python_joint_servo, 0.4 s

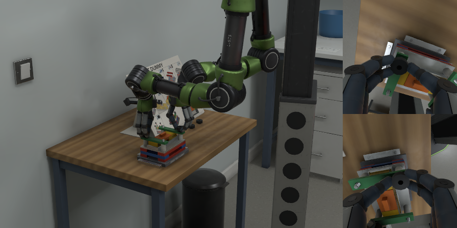R joints -49 -17 112 -35 -83 -108, 317 -39 111, -4 2 -100, -93 38 5, 19, tips 0 -19 144, 12 16 145, -12 18 146. L joints -17 -2 99 36 -87 105, 427 51 112, 0 5 -100, -7 -100 -5, 19, tips 0 19 144, 12 -18 146, -12 -16 145. Torso joints 822. Base. Camera -143 1820 848, 24 -91 -34, -97 -26 0
right.servo_j([-0.851, -0.292, 1.953, -0.616, -1.443, -1.891])
right.gripper.move(0.019)
right.move_thumb(0.000, -0.019, 0.144)
right.move_index(0.012, 0.016, 0.145)
right.move_middle(-0.012, 0.018, 0.146)
left.servo_j([-0.302, -0.040, 1.722, 0.633, -1.519, 1.825])
left.gripper.move(0.019)
left.move_thumb(0.000, 0.019, 0.144)
left.move_index(0.012, -0.018, 0.146)
left.move_middle(-0.012, -0.016, 0.145)
torso.move(0.822)
base.move(0.000, 0.000, 0.000)

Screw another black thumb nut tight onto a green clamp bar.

right.servo_j([-0.863, -0.199, 1.876, -0.662, -1.814, -1.428])
right.gripper.move(0.005)
right.move_thumb(0.000, -0.016, 0.142)
right.move_index(0.012, 0.014, 0.144)
right.move_middle(-0.012, 0.014, 0.145)
left.servo_j([-0.303, 0.056, 1.614, 0.648, -1.867, 1.351])
left.gripper.move(0.005)
left.move_thumb(0.000, 0.015, 0.142)
left.move_index(0.012, -0.014, 0.145)
left.move_middle(-0.012, -0.012, 0.144)
